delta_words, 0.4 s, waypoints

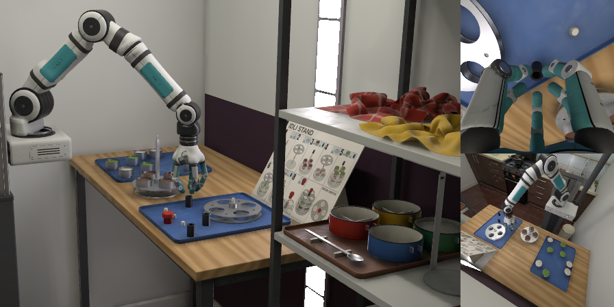R -128 636 2082, 0 100 0, -46 0 89, 36, tips 0 -26 147, 24 -8 146, 15 21 147, -15 21 146, -24 -8 146. Base. Camera 707, 0 24 97, 100 -2 0

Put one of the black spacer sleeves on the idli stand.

R right 2 down 32 away 1 close 8t500506500i496502500m497496500r503497500l503501501 B500500500
